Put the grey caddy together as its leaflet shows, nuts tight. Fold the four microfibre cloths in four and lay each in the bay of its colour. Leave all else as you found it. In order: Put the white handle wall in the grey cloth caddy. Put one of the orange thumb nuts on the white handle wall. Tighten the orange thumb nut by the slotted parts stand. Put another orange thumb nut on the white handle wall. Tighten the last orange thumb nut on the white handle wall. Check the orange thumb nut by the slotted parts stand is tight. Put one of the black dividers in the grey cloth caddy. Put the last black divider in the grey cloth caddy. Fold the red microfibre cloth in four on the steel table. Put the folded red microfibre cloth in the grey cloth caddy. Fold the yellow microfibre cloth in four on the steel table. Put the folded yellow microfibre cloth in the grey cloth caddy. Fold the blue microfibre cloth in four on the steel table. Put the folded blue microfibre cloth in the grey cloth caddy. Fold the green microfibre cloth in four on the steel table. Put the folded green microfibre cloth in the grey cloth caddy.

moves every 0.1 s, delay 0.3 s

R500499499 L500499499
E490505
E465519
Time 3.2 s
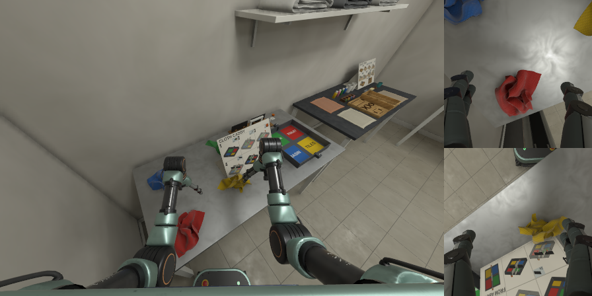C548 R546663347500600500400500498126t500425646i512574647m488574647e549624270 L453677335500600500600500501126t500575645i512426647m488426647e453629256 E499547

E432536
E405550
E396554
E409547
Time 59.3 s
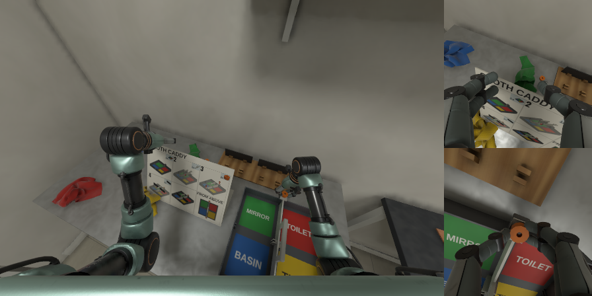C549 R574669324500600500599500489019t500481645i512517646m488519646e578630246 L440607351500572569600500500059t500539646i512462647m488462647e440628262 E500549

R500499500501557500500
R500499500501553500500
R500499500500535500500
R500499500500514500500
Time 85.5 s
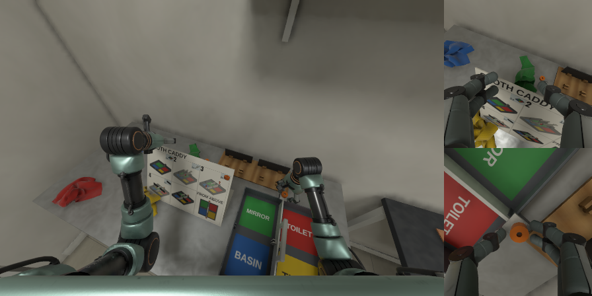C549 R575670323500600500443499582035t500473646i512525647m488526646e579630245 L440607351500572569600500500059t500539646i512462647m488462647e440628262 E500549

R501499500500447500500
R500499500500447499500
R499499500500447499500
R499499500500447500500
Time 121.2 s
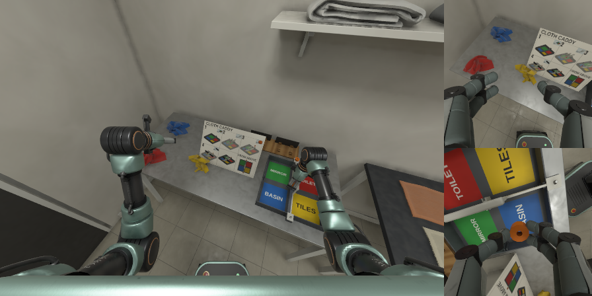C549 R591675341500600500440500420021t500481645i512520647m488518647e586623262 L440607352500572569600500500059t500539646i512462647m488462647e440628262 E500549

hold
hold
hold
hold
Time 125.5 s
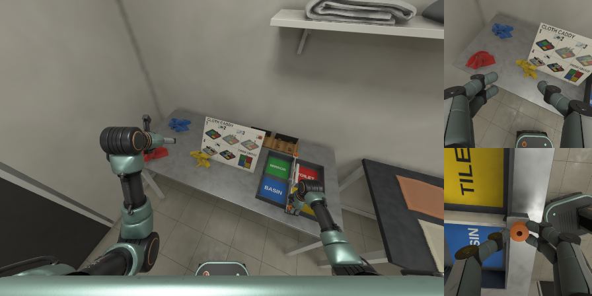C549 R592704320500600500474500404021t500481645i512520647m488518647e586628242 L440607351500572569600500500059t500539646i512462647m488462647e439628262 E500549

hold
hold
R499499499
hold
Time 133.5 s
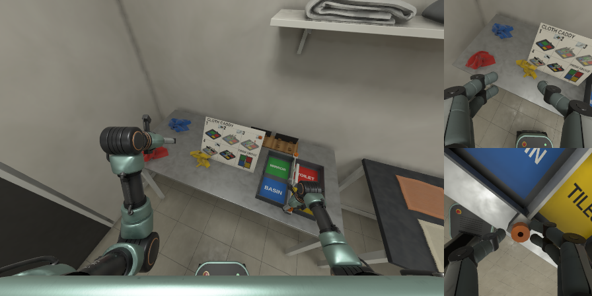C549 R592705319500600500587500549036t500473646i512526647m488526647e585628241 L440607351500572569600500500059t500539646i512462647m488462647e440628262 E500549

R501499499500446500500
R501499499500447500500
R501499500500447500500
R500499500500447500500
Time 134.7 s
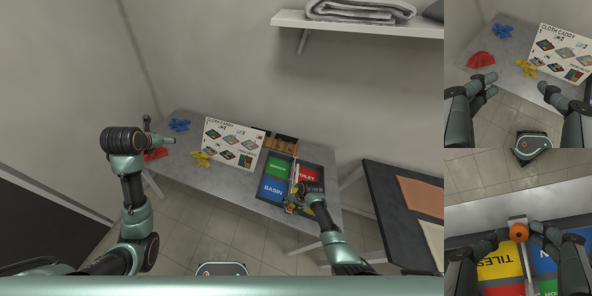C549 R593705319500600500406500534036t500473646i512526647m488526647e586628242 L440607351500572569600500500059t500539646i512462647m488462647e439628262 E500549

R499499499500445500500
R498499499500446500500
R498499499500446500500
R499499500500447500500
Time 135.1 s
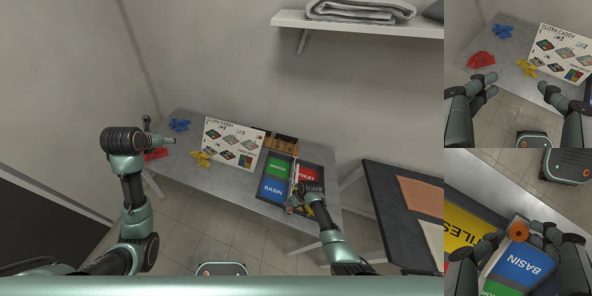C549 R593705320500600500408500460036t500473646i512526647m488526647e585628242 L440607351500572569600500500059t500539646i512462647m488462647e440628262 E500549

R499499500500449500500
R499499499500467500500
hold
R500499499501498500500
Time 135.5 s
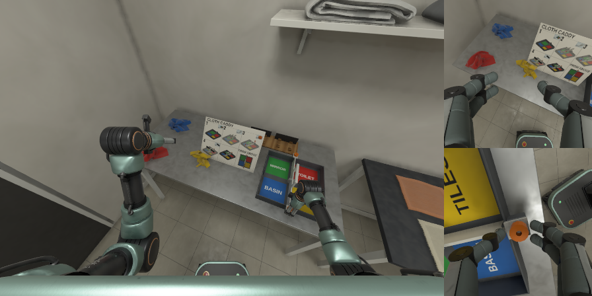C549 R592705320500600500460500408036t500473646i512526647m488526647e585628243 L440607351500572569600500500059t500539646i512462647m488462647e440628262 E500549

hold
hold
R500499498500499500500t500501500i500499500m500499500
R500500498499497499500t500504499i500496499m500497499
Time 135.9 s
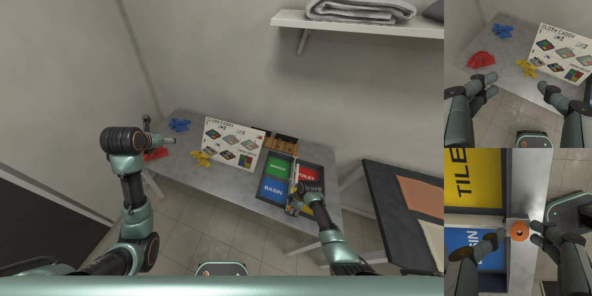C549 R592705320500600500471500404036t500473646i512526647m488526647e585628242 L440607351500572569600500500059t500539646i512462647m488462647e440628262 E500549

Rt500501500i500499500m500499500
R500500500500499500500t500504499i500497499m500497499
Rt500500501i500501500m500499500
hold
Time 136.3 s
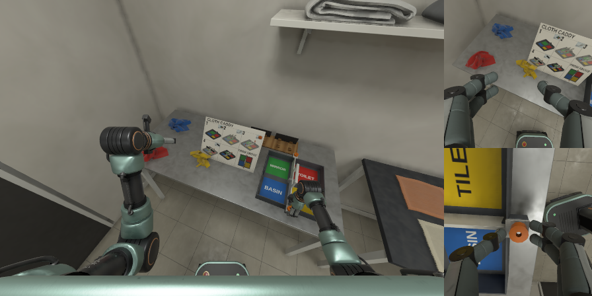C549 R592706320501600499473500404032t500475645i512524647m488525646e585628243 L440607351500572569600500500059t500539646i512462647m488462647e439628262 E500549

Rt500503500i500496500m500497500
Rt500505500m500496500
Rt500506499
Rt500505500i500495500m500496500
Rt500505500i500501500m500496500
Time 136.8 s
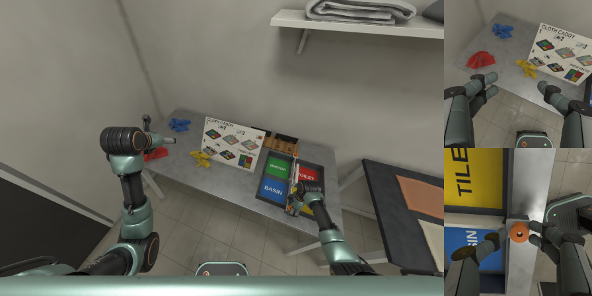C549 R592706320500600500473500404028t500477646i512522646m488522646e585628243 L440607351500572569600500500059t500539646i512462647m488462647e440628262 E500549

Rt500499500i500501500
Rt500501499i500499499m500501500
Rt500505498i500494498m500498499
Rt500510497i500492498m500495498
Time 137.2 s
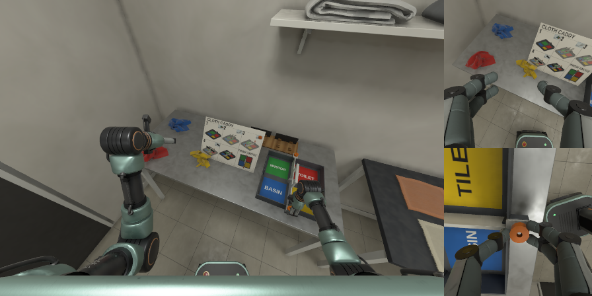C549 R592706320500600500473500404022t500481646i512522647m488519646e585628243 L440607351500572569600500500059t500539646i512462647m488462647e440628262 E500549

Rt500509497
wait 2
R500499498500521500500t500508497m500495498
R500499498500542500500i500493498
R500499498500553500500t500509497
R500499498500553500500i500493498m500495499
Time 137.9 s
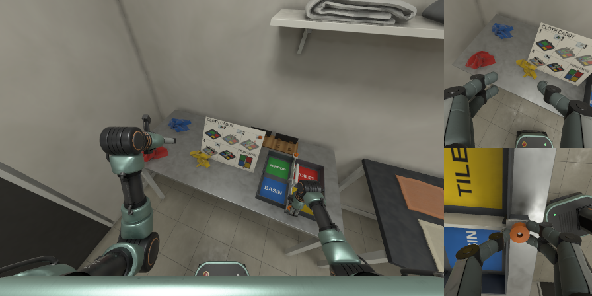C549 R592706320500600500471500404020t500482645i512520646m488518646e585628243 L440607351500572569600500500059t500539646i512462647m488462647e439628262 E500549

R500499497500554500500
R499499497500554500500t500510497i500492498m500494499
R499499497500555499500t500511496
R499499497500555499500i500492498m500494498
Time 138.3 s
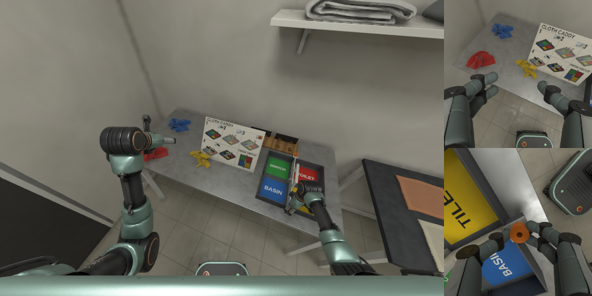C549 R593706319500600500415500448020t500482645i512520646m488518646e585628242 L440607351500572569600500500059t500539646i512462647m488462647e439628262 E500549

R499499497501554500500
R498499498501553500500
R498499498500554500500
R498499498500554500500
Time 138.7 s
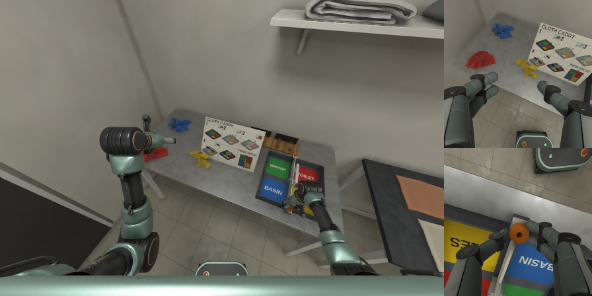C549 R593706319501600500402501522019t500482645i512519646m488517646e585628242 L440607351500572569600500500059t500539646i512462647m488462647e439628261 E500549

R497499498500555500500
R497498498501555500500
R497499499501553500500
R497499499500553500500
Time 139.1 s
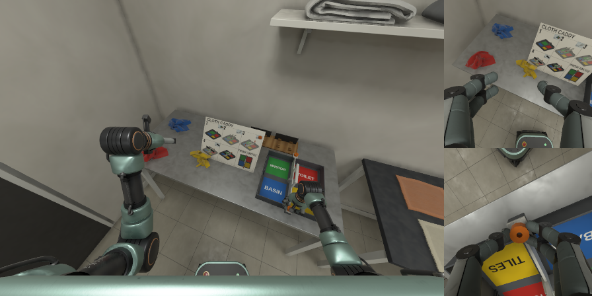C549 R593706319501600500444501583019t500482645i512519646m488517646e585628242 L440607351500572569600500500059t500539646i512462647m488462647e439628262 E500549

R497499500500555500500
R498499500500555500500
R498499500501554500500
R498499500501555500500
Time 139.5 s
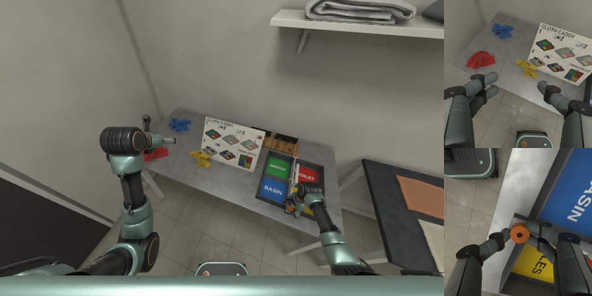C549 R592706319500600500516500599019t500482645i512519646m488518646e585628242 L440607351500572569600500500059t500539646i512462647m488462647e439628262 E500549

R498499500500554500500
R498499501500554500500
R499499501500554500500
R499499501500555500500
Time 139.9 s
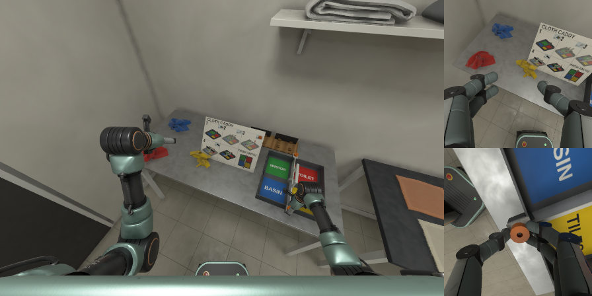C549 R592706319500600500580500560019t500482645i512520646m488518646e585628242 L440607351500572569600500500059t500539646i512462647m488462647e439628262 E500549

R500499501500554500500
R500499500500554500500
R500499500500554500500
R500499500500554500500
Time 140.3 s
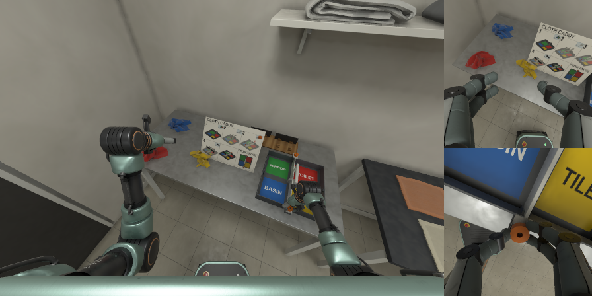C549 R592706319500600500599500488019t500483645i512519646m488518646e585628242 L440607351500572569600500500059t500539646i512462647m488462647e439628262 E500549

R500498500500555499500
R500498499500550499500
R500498499500533500500
R501499499501515500500
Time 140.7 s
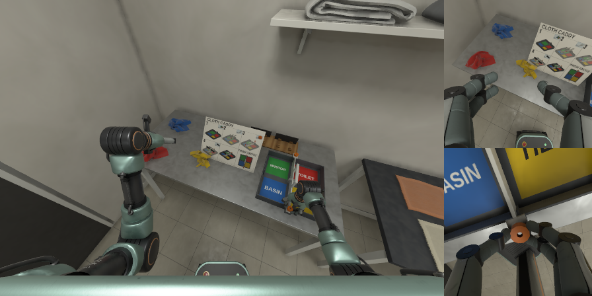C549 R592706319500600500564500423019t500483645i512520647m488518646e585628243 L440607351500572569600500500059t500539646i512462647m488462647e439628262 E500549

hold
hold
hold
Rt500508497i500489496m500498499
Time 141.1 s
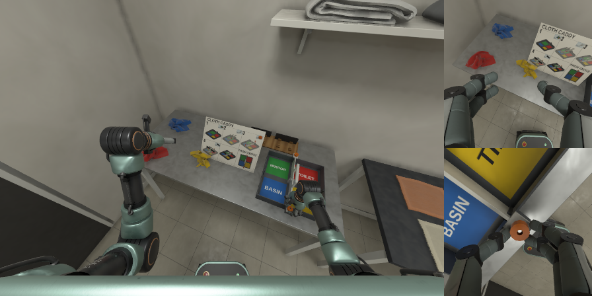C549 R592706320500600500531500405023t500481646i512526648m488517646e585628242 L440607351500572569600500500059t500539646i512462647m488462647e440628262 E500549

Rt500499499i500495498m500504501
Rt500493500i500499498m500508501
Rt500492500i500500499m500509501
Rt500493500i500501499
Rt500497500m500503500
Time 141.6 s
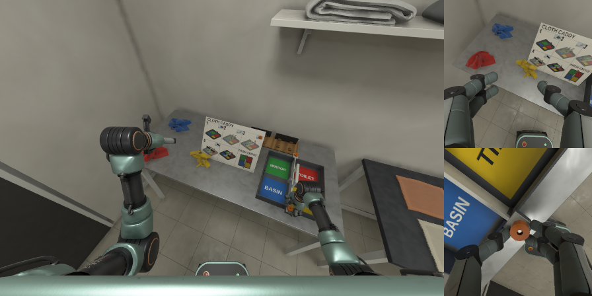C549 R592706320500600500530500405027t500478646i512525647m488520646e585628242 L440607351500572569600500500059t500539646i512462647m488462647e440628262 E500549

hold
Rt500501500
hold
hold
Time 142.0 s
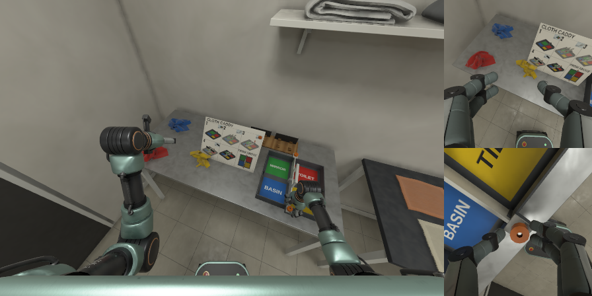C549 R592706320500600500530500404036t500472646i512525646m488526647e585628242 L440607351500572569600500500059t500539646i512462647m488462647e439628262 E500549

R500499499500479500500
R499499499499457500500
R499499498499446500500
R498499498500447500500
R499499498500446500500
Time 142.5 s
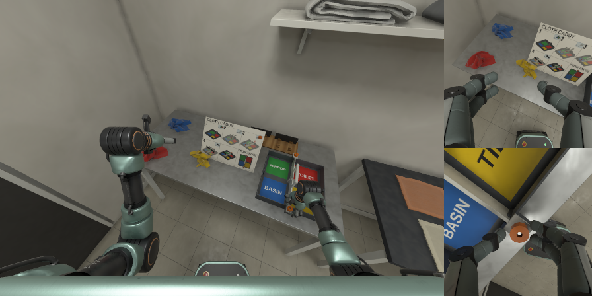C549 R592706320500600500547500412035t500473646i512525646m488526647e585628243 L440607351500572569600500500059t500539646i512462647m488462647e439628262 E500549

R499498498500446500500
R500498498500447500500
R500499498500446500500
R500499499500445500500
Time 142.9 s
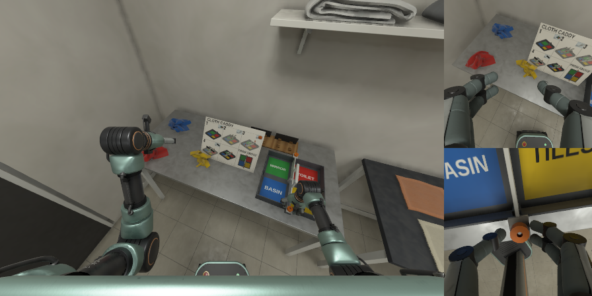C549 R592706319501600500595499468035t500473646i512525646m488526647e585628242 L440607351500572569600500500059t500539646i512462647m488462647e440628262 E500549

R500499499500445500500
R500499498500447500500
R500499498499446500500
R500499498499446500500
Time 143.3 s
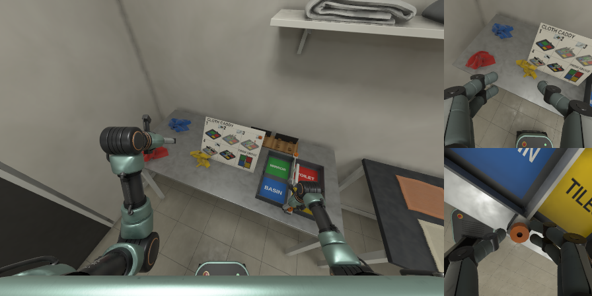C549 R592706319501600500594499534035t500473646i512525646m488526647e585628242 L440607351500572569600500500059t500539646i512462647m488462647e439628262 E500549

R500499499500447500500
R501499499500445501500
R501499499500446500500
R501499499500446500500
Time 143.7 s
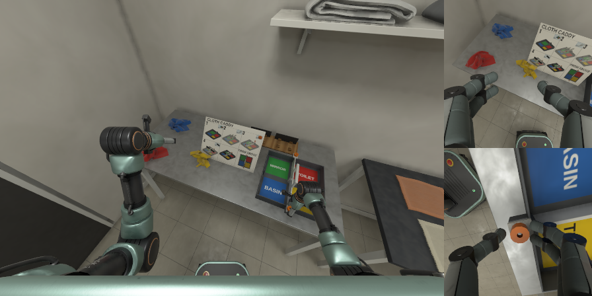C549 R592706319501600500546500589035t500473646i512525646m488526647e585628242 L440607351500572569600500500059t500539646i512462647m488462647e439628262 E500549

R500499499500447500500
R501499500499447500500
R500499500500445500500
R500499500500446500500
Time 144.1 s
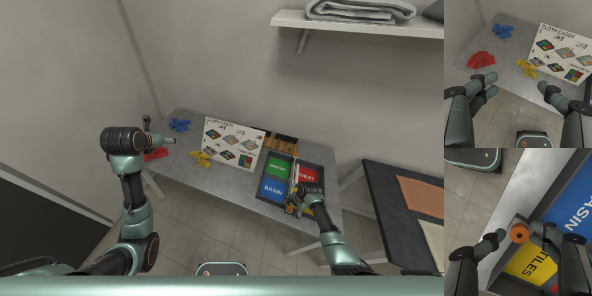C549 R592706319500600500463500593035t500473646i512525646m488526647e585628241 L440607351500572569600500500059t500539646i512462647m488462647e439628262 E500549

R500499500500446500500
R500499500500446500500
R499499500500447500500
R499499500500447500500
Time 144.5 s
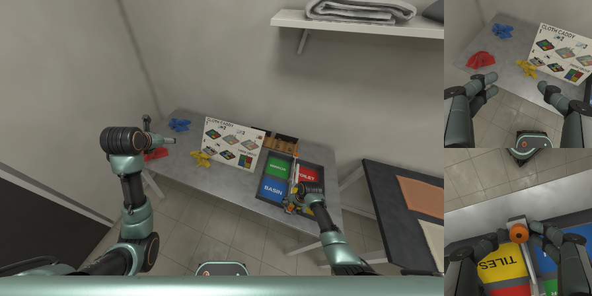C549 R593706319500600500408500540035t500473646i512525646m488526646e585628242 L440607351500572569600500500059t500539646i512462647m488462647e439628262 E500549

R499499500500447500500
R499499500500446500500
R499499500500446500500
R499499500500447500500
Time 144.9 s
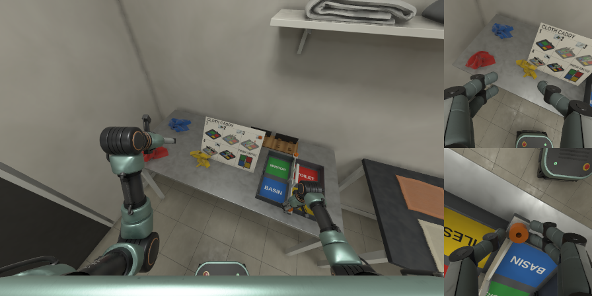C549 R593706319500600500406500467035t500473646i512525646m488526646e585628242 L440607351500572569600500500059t500539646i512462647m488462647e439628262 E500549

R499499499500449500500
R498499500500467500500
R499499499
hold
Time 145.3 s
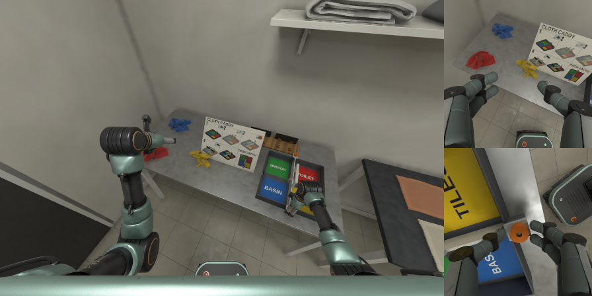C549 R592706320500600500454500411035t500473646i512525646m488526646e585628243 L440607351500572569600500500059t500539646i512462647m488462647e439628262 E500549

hold
Rt500505500i500496500m500496500
Rm500495500
Rt500505500i500496500
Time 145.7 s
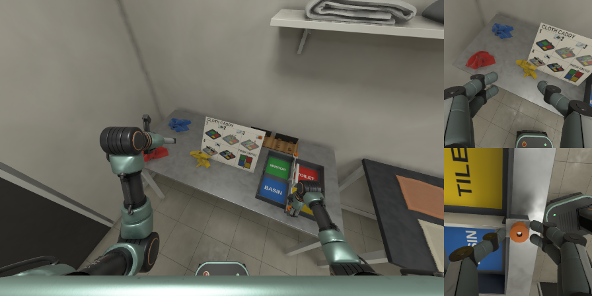C549 R592706320500600500473500404035t500473646i512525646m488526646e585628243 L440607351500572569600500500059t500539646i512462647m488462647e440628262 E500549

Rt500505500i500496500m500495500
Rt500505500i500496500m500495500
Rt500505500i500496500m500495500
Rt500501500i500501500m500495500
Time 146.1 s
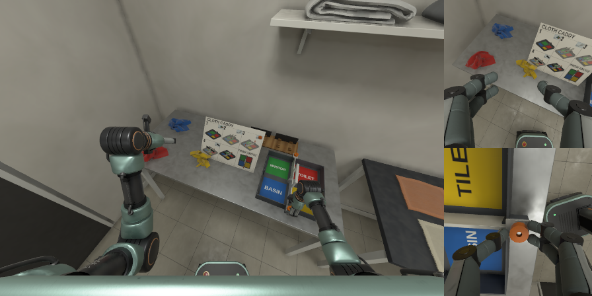C549 R592706320500600500473500404025t500479646i512521646m488521646e585628243 L440607351500572569600500500059t500539646i512462647m488462647e439628262 E500549

Rt500503499i500498500m500499500
Rt500507497i500495498m500496498
Rt500511496i500492498m500494498
Rt500509497i500494498m500495498
Rm500495498
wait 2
R500499499500521500500
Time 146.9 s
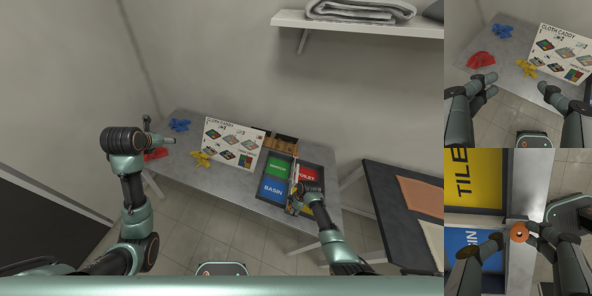C549 R592706320500600500473500404020t500482645i512520646m488517646e585628243 L440607351500572569600500500059t500539646i512462647m488462647e439628262 E500549

R500499498500542500500
R501499498500554500500
R500499498500555500500
R500499498500554500500
R500499497501554500500
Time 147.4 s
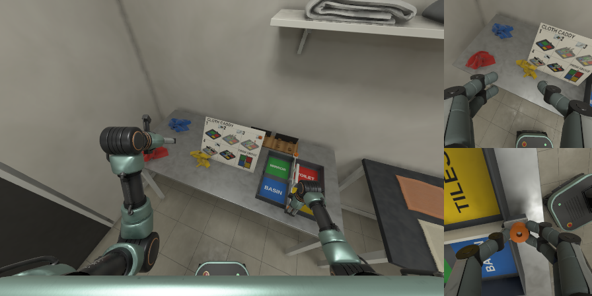C549 R593706319500600500433500426020t500482645i512519646m488517646e585628242 L440607351500572569600500500059t500539646i512462647m488462647e439628262 E500549

R500499497501553500500
R499499498500553500500t500509497i500493498m500494498
R499499498500554500500t500510496m500493498
R499499498500554500500t500511496i500492498m500492498
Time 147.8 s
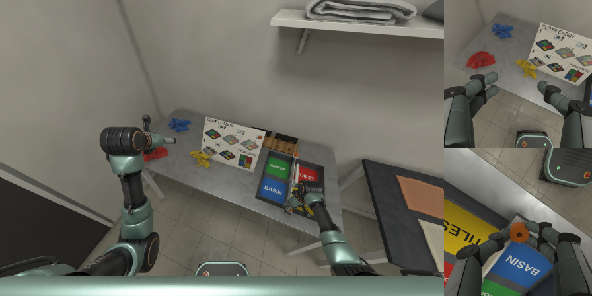C549 R593706319500600500400500493020t500482645i512519646m488518646e585628242 L440607351500572569600500500059t500539646i512462647m488462647e439628261 E500549

R499499498500553500500
R498499498500554500500
R498499498500554500500
R498499498500554500500
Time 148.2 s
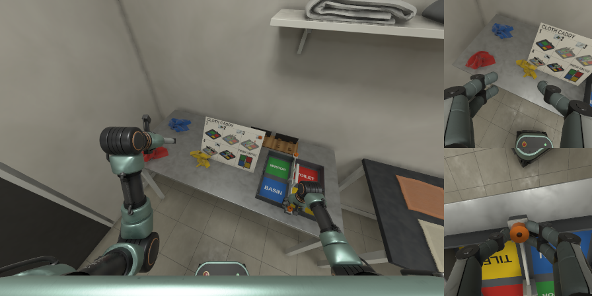C549 R593706319500600500423500564019t500482645i512519646m488517646e585628242 L440607351500572569600500500059t500539646i512462647m488462647e439628262 E500549

R498499498500554500500
R498499499500555500500
R498499499500555500500
R498499499500555500500
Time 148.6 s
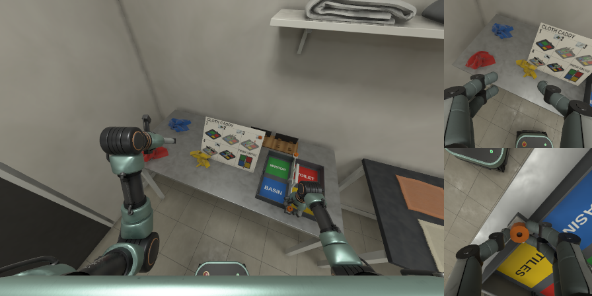C549 R592706319500600500488500599019t500482645i512519646m488517646e585628242 L440607351500572569600500500059t500539646i512462647m488462647e439628262 E500549

R498499500500553499500
R498499500500554499500
R498499500500555500500
R499499500501555500500
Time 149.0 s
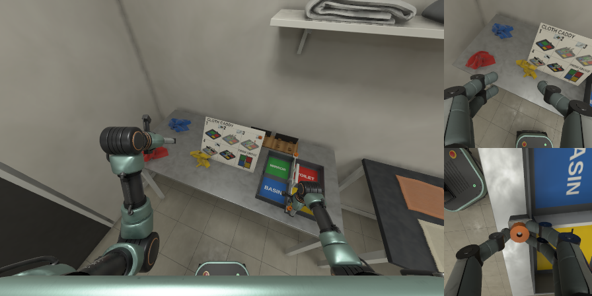C549 R592706319500600500552500586019t500482645i512519646m488517646e585628242 L440607351500572569600500500059t500539646i512462647m488462647e439628262 E500549

R499499500501554500500
R499499500500555500500
R500499500500554500500
R500499500500555500500
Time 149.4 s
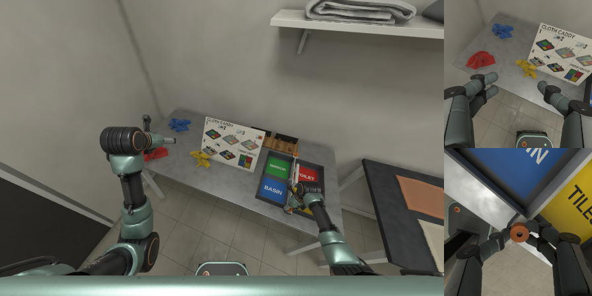C549 R592706319500600500599500516019t500482645i512519647m488517647e585628242 L440607351500572569600500500059t500539646i512462647m488462647e439628262 E500549

R500499500500553500500
R500499500501554500500
R500499500501555500500
R500499499501551500500
